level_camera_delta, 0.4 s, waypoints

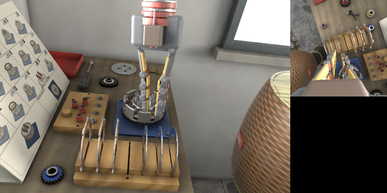R 49 273 397, 7 98 -19, -96 12 25, 18. Base. Camera 1256, 6 55 84, 99 -12 0

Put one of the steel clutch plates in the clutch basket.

R492509459521468512500 B500500500
